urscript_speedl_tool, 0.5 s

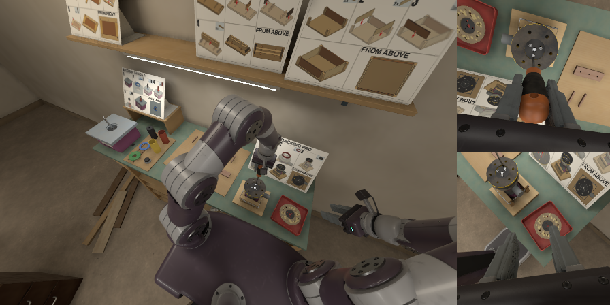R 380 593 171, -29 82 49, 87 1 50, 44. L 154 641 383, 0 100 1, -91 0 40, 33. Base. Camera 973, 0 80 61, 100 0 0

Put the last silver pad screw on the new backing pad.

speedl(in_tool([0.000, 0.000, 0.000, 0.00, 0.00, 0.00]), a=5) # right
rq_move(136) # right
speedl(in_tool([0.003, 0.000, -0.001, 0.01, 0.01, -2.08]), a=5) # left
rq_move(254) # left
set_base([0.000, 0.000, 0.000])
